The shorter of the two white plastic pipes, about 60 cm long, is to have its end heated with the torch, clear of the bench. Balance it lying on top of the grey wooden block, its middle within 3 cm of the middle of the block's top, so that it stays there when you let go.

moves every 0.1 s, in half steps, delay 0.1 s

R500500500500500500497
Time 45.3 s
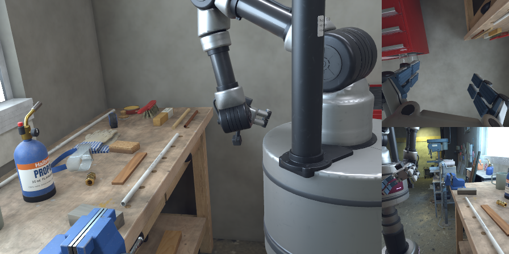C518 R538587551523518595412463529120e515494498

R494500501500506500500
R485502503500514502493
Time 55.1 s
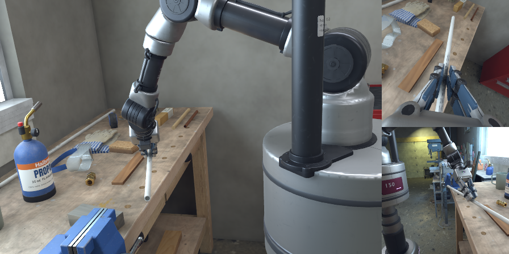C518 R456614543492569572599500510015e498500480

R502494390498460498500
R500494385500460498500
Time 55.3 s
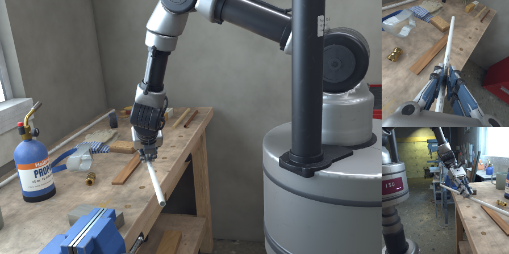C518 R456614532482570569597500524015e498495475

R500496387500460500500
R500496387500460500500
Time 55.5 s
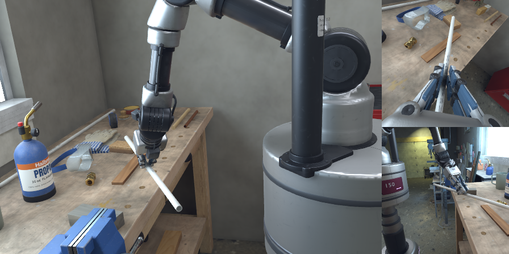C518 R456613523475570567594500535015e498491469

R500496387500460500500
R498496385500460500500
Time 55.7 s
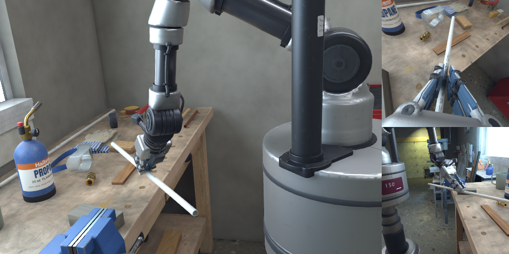C518 R457612508464570562586500551015e498488464

R496494387500460500500
R493494392500460500500
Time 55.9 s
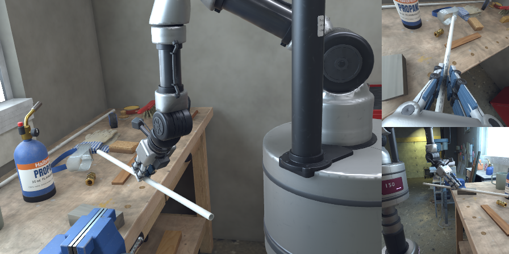C518 R457612496455570556578500563015e498486459

R487496401500460500500
R477498407500458500500
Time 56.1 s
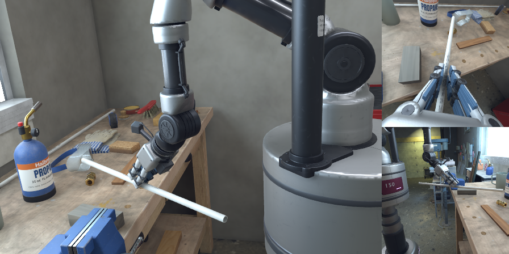C518 R456611485448570549568500573015e498485453

R455498423500458500500
R435502443500460502500
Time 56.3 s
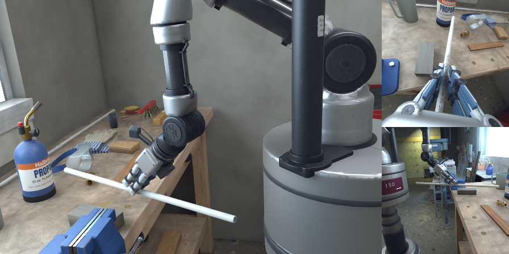C518 R454611476441570541557500582015e497484449

R409506476500468502500
R395510504500476500500
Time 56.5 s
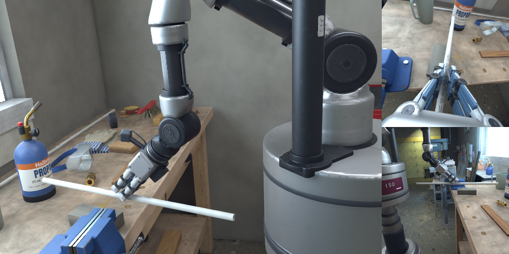C518 R447612470436570532545500589015e497485448

R397512521500484500500
R413512524
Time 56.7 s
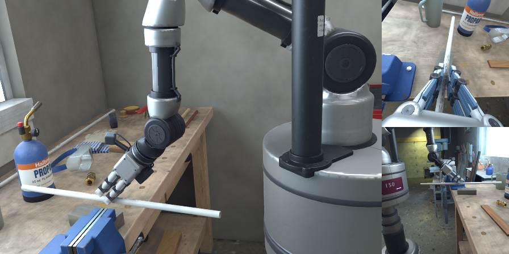C518 R436613471435570527539500592015e496487450

R436508521
R454504514
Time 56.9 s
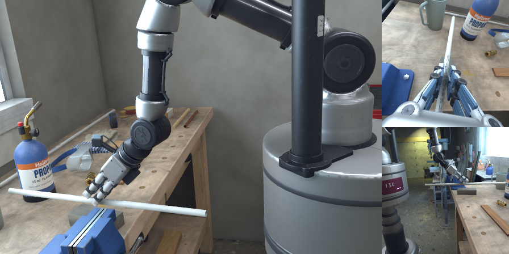C518 R428615473434570526537500593015e494490453

R474502509
hold
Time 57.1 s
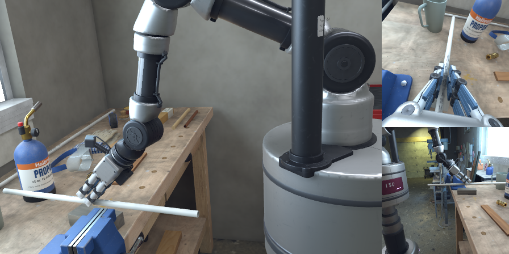C518 R424615474434570526537500593015e493492453

hold
hold
hold
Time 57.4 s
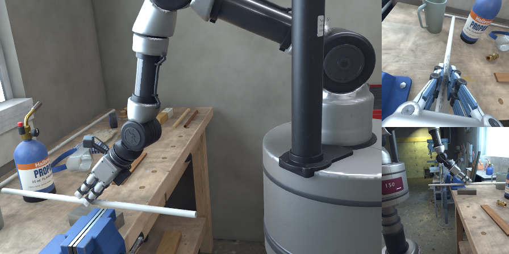C518 R424615474434570526537500593015e493492453

R501510504
R505520505
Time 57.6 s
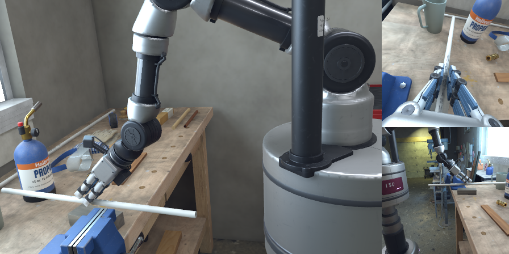C518 R424615475434570526537500593015e493492453

R505526505
R503522505
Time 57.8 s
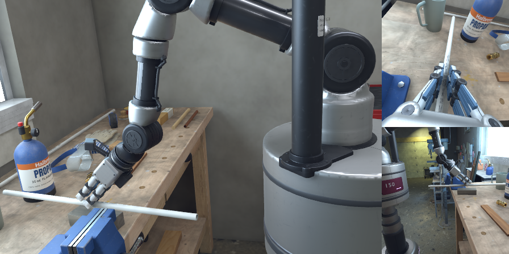C518 R424618475433570526537500593015e492494454

R502518502
R502516502500498500500
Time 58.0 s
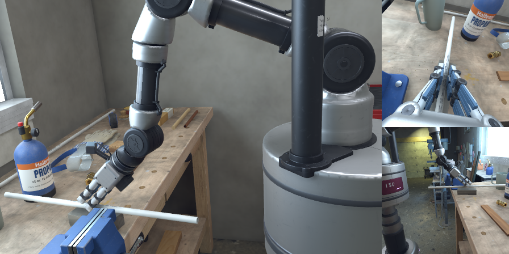C518 R424620476433570526537500593015e491496454

R502512500
R502508500
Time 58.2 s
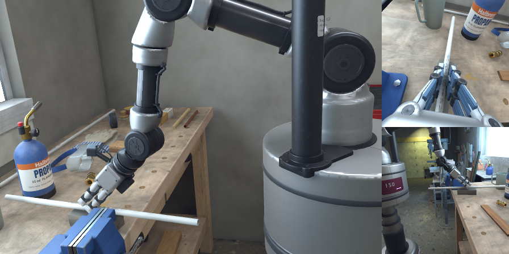C518 R424621476433570526536500593015e491498455

hold
hold
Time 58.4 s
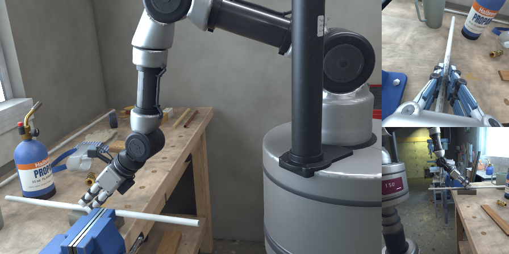C518 R425622476433570526536500593015e490498455

hold
R500500500500500500525
hold
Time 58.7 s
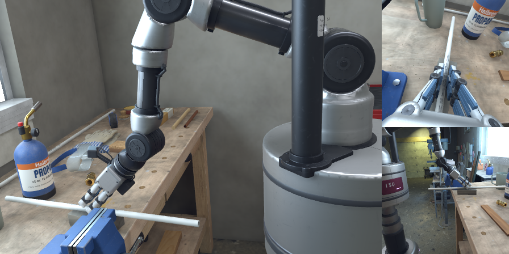C518 R425622476433570526536500593015e490498455

hold
hold
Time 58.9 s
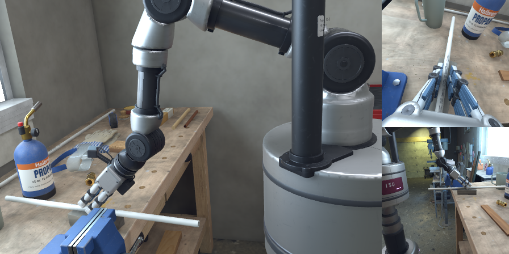C518 R425622476433570526536500593023e490498455

hold
hold
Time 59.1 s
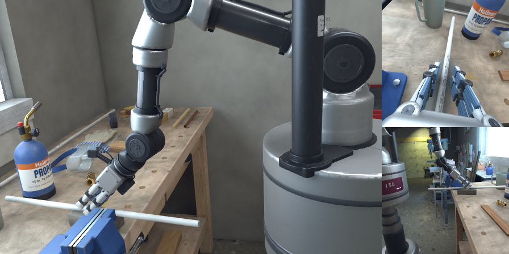C518 R425622476433570526536500593039e490498455

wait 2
R500494500500500500530
R500480500
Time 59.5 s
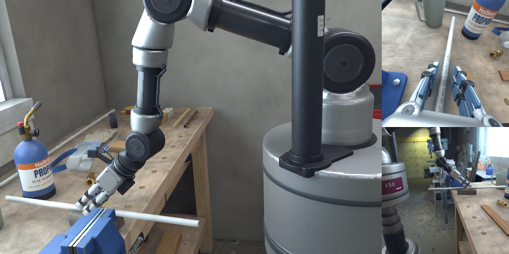C518 R425622476433570526536500593040e490498455

R506456499
R515434497
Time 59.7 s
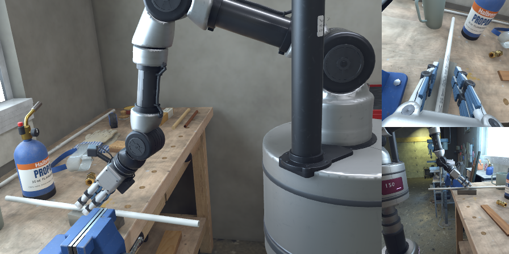C518 R425621476433570526536500593044e491497455

R526420495
R536414494
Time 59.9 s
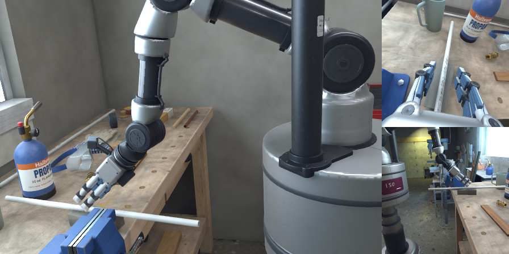C518 R426614475433570526536500593060e494491455

R542420493
R542434493
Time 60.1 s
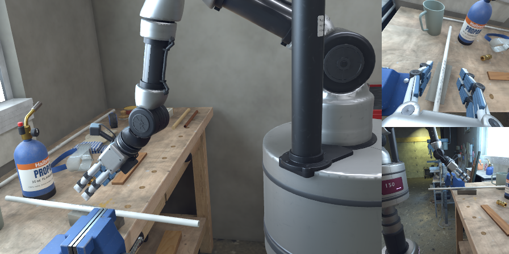C518 R430606475433570526536500593070e499483454

R536452496
R528468496
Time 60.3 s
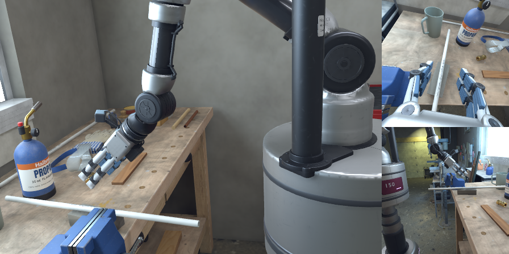C518 R434598474433570526536500593070e504476453

R517480498
hold
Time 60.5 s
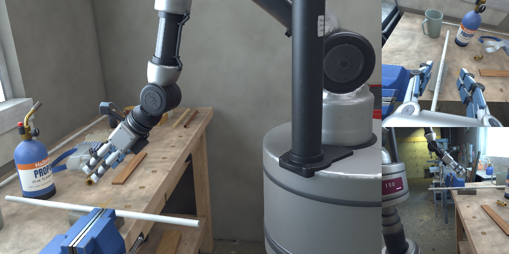C518 R437594474433570526536500593070e508472452

R500498500
hold
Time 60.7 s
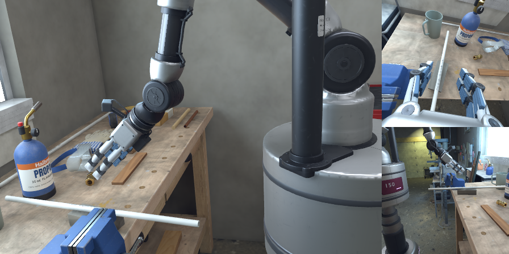C518 R438593473433570526536500593070e509471452

hold
hold
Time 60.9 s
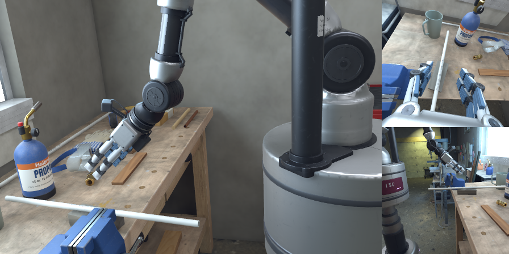C518 R438593473433570526536500593070e509471452

hold
hold
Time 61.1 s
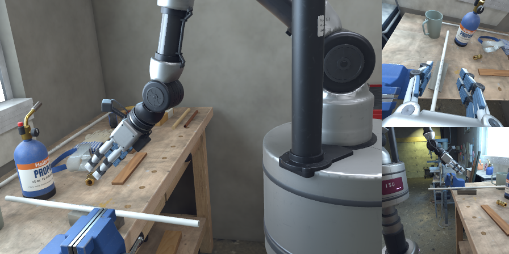C518 R438593473433570526536500593070e509471452

hold
hold
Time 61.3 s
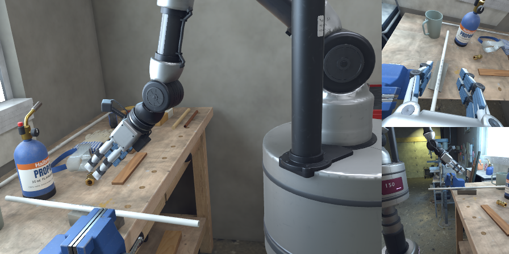C518 R438593473433570526536500593070e509471452

hold
hold
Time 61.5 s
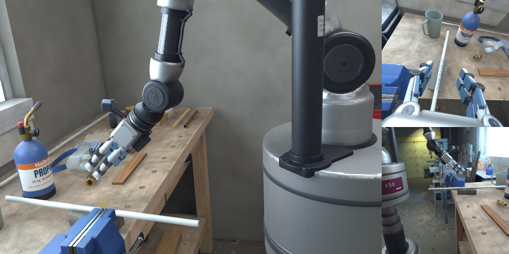C518 R438593473433570526536500593070e509471452

done
